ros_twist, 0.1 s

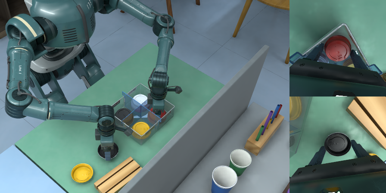R 492 -234 812, 0 -1 -100, 70 -72 0, 83. L 525 39 807, 0 0 -100, 64 -76 0, 85. Base. Camera 1116 -802 2072, -41 52 -75, 76 65 3

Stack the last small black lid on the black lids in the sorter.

right_twist: {linear: {x: 0.000, y: 0.000, z: 0.055}, angular: {x: 0.00, y: 0.00, z: 0.00}}
right_gripper: {position: 0.081}
left_twist: {linear: {x: 0.000, y: 0.001, z: 0.068}, angular: {x: 0.00, y: 0.00, z: 0.00}}
left_gripper: {position: 0.097}
cmd_vel: {linear: {x: 0.000, y: 0.000}, angular: {z: 0.00}}
